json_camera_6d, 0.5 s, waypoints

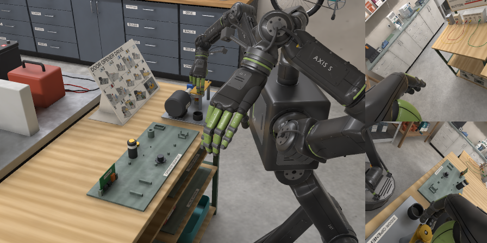R 89 -152 1856, -1 87 50, -21 48 -85, 29, tips 15 25 124, 24 69 126, 7 69 125, -10 41 66, -22 39 59. L 90 25 800, 1 86 50, 74 -35 58, 96, tips 15 12 123, 21 -106 124, 4 -106 125, -13 -107 122, -28 -104 102. Base. Camera 939, -1 -86 -51
{"right": {"position": [0.089, -0.152, 1.856], "rotation": [0.977, 0.116, -0.179, -0.213, 0.483, -0.849], "gripper": 0.029, "thumb": [0.015, 0.025, 0.124], "index": [0.024, 0.069, 0.126], "middle": [0.007, 0.069, 0.125], "ring": [-0.010, 0.041, 0.066], "little": [-0.022, 0.039, 0.059]}, "left": {"position": [0.090, 0.025, 0.800], "rotation": [-0.676, -0.365, 0.641, 0.737, -0.348, 0.579], "gripper": 0.096, "thumb": [0.015, 0.012, 0.123], "index": [0.021, -0.106, 0.124], "middle": [0.004, -0.106, 0.125], "ring": [-0.013, -0.107, 0.122], "little": [-0.028, -0.104, 0.102]}, "base": [0.000, 0.000, 0.000]}

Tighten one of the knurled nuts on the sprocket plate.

{"right": {"position": [0.089, -0.153, 1.855], "rotation": [0.977, 0.115, -0.180, -0.214, 0.483, -0.849], "gripper": 0.004, "thumb": [0.018, 0.051, 0.117], "index": [0.022, 0.051, 0.122], "middle": [0.006, 0.053, 0.121], "ring": [-0.010, 0.041, 0.063], "little": [-0.021, 0.039, 0.056]}, "left": {"position": [0.089, 0.025, 0.800], "rotation": [-0.674, -0.364, 0.642, 0.738, -0.347, 0.579], "gripper": 0.096, "thumb": [0.015, 0.012, 0.123], "index": [0.021, -0.106, 0.124], "middle": [0.004, -0.106, 0.125], "ring": [-0.013, -0.107, 0.122], "little": [-0.028, -0.104, 0.102]}, "base": [0.000, 0.000, 0.001]}
